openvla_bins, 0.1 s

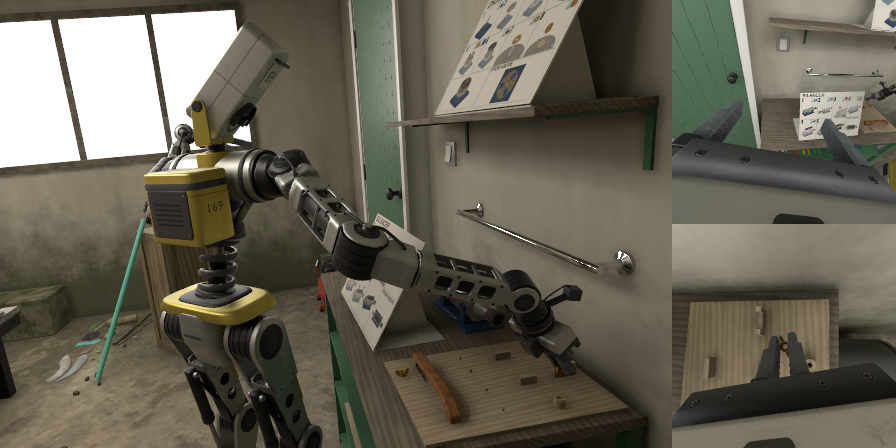R 440 273 831, 57 74 36, 36 17 -92, 13. L -318 -267 1491, 98 21 5, -3 36 -93, 110. Base. Camera 552, -9 -97 -21

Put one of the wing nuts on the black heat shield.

119 117 140 128 127 128 0 128 128 128 128 128 128 255 128 128 128
